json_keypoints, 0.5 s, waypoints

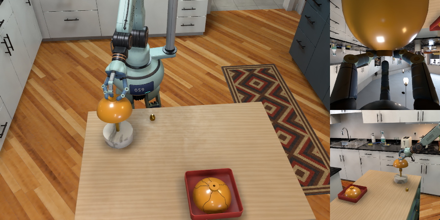R 464 -191 272, 77 -34 -53, 59 69 42, 27, tips 0 -27 146, 24 14 146, -8 5 140. Base. Camera 1434 -214 1115, -69 18 -70, 24 97 1
{"arm": {"points": [370.8, -149.7, 335.6, 449.9, -206.6, 261.8, 477.5, -174.6, 281.5], "thumb": [0.0, -27.1, 146.2], "index": [23.7, 13.8, 146.2], "middle": [-7.9, 5.0, 139.9]}, "base": [0.0, 0.0, 0.000]}

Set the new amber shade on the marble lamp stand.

{"arm": {"points": [371.5, -148.6, 328.5, 455.0, -200.3, 257.8, 473.7, -178.7, 271.2], "thumb": [0.0, -14.8, 141.4], "index": [11.0, -0.6, 139.0], "middle": [-7.8, 4.1, 139.7]}}
